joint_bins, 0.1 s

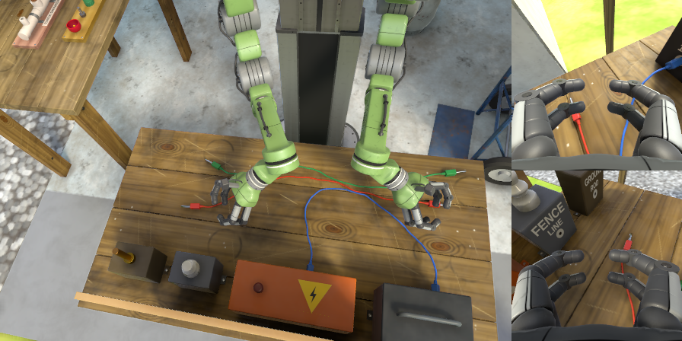R joints -23 -13 52 68 93 114 -54, 552 -204 91, 41 -65 -64, -86 -51 -3, 32, tips 18 -24 131, 18 24 131, -18 24 131, -18 -24 131. L joints -5 -35 67 68 95 99 -58, 484 366 89, 29 78 -55, 88 -44 -16, 31, tips 18 24 130, 18 -24 130, -18 -24 130, -18 24 131. Torso joints 739. Base. Camera 844 59 1041, -40 -18 -90, -17 98 -12

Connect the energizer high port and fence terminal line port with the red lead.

134 130 128 124 124 135 128 64 128 128 128 128 128 128 128 128 128 128 128 128 129 129 130 127 125 140 132 64 128 128 128 128 128 128 128 128 128 128 128 128 128 128 128 128
